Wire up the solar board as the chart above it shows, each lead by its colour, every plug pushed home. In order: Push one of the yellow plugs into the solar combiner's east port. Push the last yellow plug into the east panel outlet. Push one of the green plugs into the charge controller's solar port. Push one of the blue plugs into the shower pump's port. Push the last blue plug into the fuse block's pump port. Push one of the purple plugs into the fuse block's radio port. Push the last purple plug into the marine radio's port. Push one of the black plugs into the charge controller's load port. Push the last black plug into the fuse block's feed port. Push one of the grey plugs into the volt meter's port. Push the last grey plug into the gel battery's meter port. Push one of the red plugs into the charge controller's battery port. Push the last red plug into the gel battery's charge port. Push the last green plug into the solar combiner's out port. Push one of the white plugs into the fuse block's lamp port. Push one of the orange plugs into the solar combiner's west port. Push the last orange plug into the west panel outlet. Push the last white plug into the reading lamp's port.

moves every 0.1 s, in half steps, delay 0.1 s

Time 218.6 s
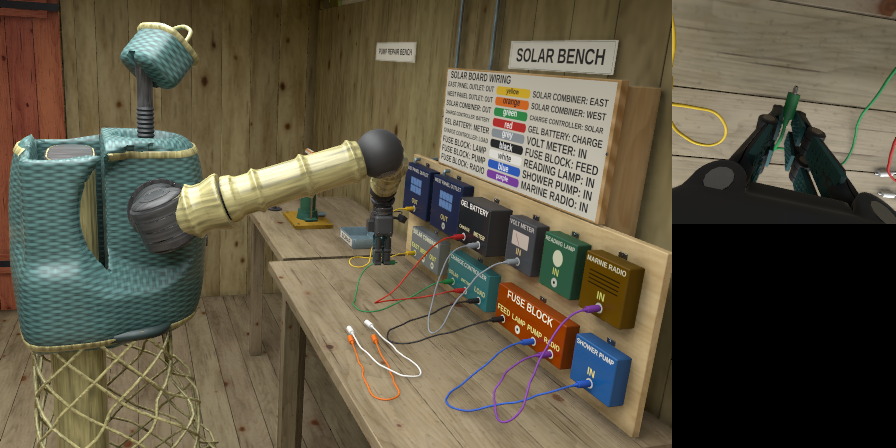C515 R547654733505600500515499401013e529553621

R592520519500480498500
R576516517503488497500
R553512511
R529508507500500498500
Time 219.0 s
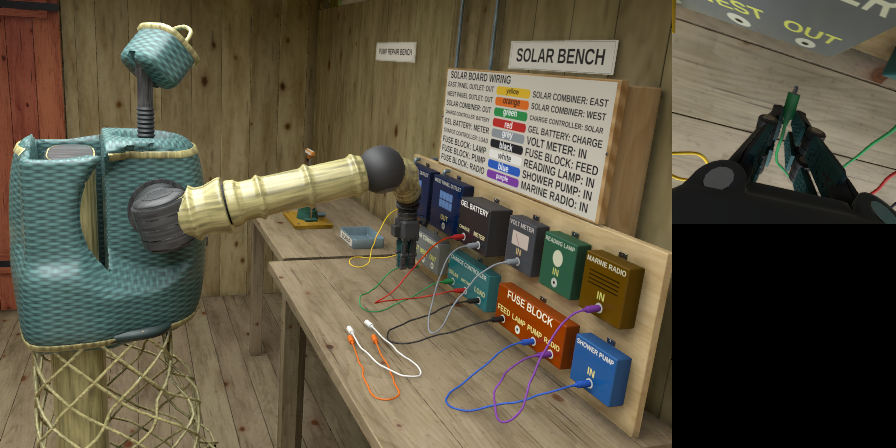C515 R566658738505600501530500405013e530563627

hold
hold
hold
hold
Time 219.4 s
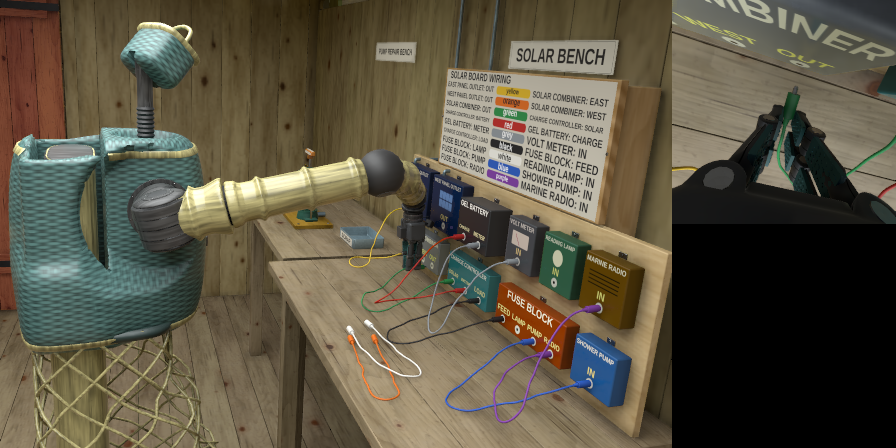C515 R570659739506600502530500405013e531565628

hold
hold
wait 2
R508498508
R518498517
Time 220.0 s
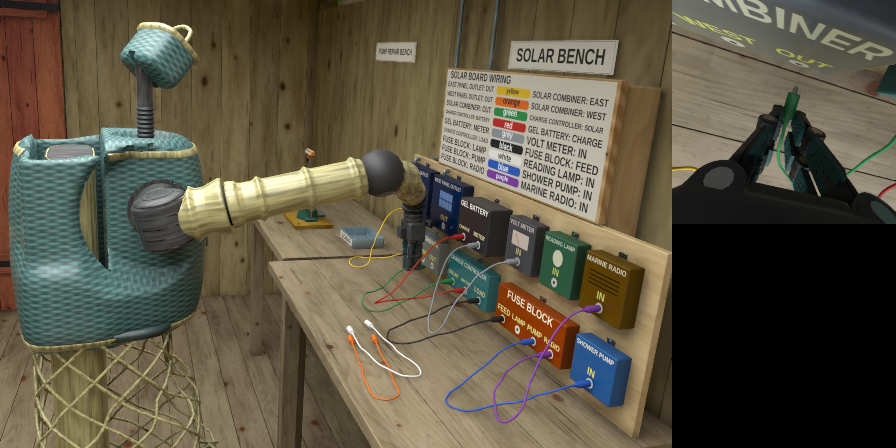C515 R571659739506600502530500405013e531565629

R519500515
R515502508
R512500503
R510498502
